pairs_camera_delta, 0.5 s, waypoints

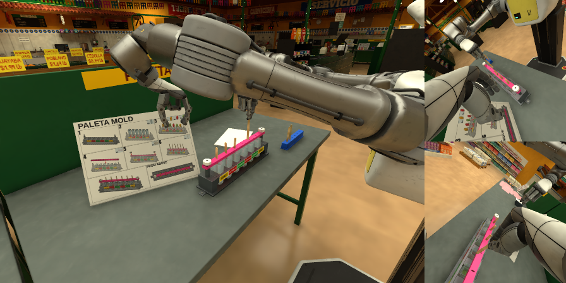R 150 -104 860, -3 92 39, -66 27 -70, 0, tips 17 41 135, 18 54 135, 7 48 68, -11 47 60. L -120 -64 683, 1 90 44, -85 23 -46, 41, tips 14 -22 134, 25 -79 136, 7 -80 135, -11 -43 71. Base. Camera 1328, -1 -90 -44

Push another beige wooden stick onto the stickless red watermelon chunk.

R: position x=-21 y=+8 z=+0 rotation rx=-0.3 ry=+0.0 rz=+0.8 grip=+1 thumb thumb_x=+2 thumb_y=+13 thumb_z=-4 index index_x=+1 index_y=-7 index_z=-2 middle middle_x=+0 middle_y=+0 middle_z=+0 ring ring_x=+0 ring_y=+0 ring_z=+0 | L: position x=+1 y=-1 z=+0 grip=-1 thumb thumb_x=+0 thumb_y=+0 thumb_z=+0 index index_x=+0 index_y=-1 index_z=+0 middle middle_x=+0 middle_y=+0 middle_z=+0 ring ring_x=+0 ring_y=+0 ring_z=+0 | base forward=+0 left=+0 turn_left=+0.0
